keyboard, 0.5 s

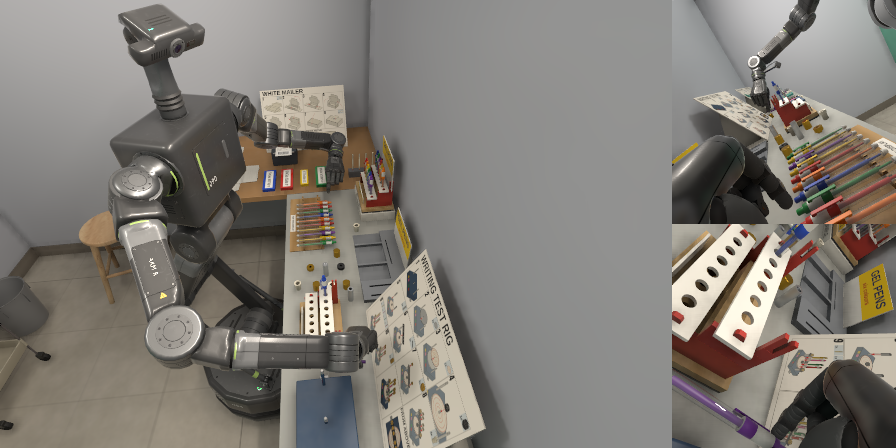R 25 845 424, 21 97 -11, 15 7 99, 2, tips 15 34 124, 17 56 126, 7 45 63, -10 43 56, -22 42 51. L -67 858 1160, -16 84 -53, -7 52 85, 9, tips 15 -30 124, 15 -64 126, 6 -44 74, -10 -40 66, -21 -39 60. Base. Camera 928, -3 67 74, 100 4 0

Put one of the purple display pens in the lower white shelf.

R> a15 r68 s5 k14 e4 l14 x2
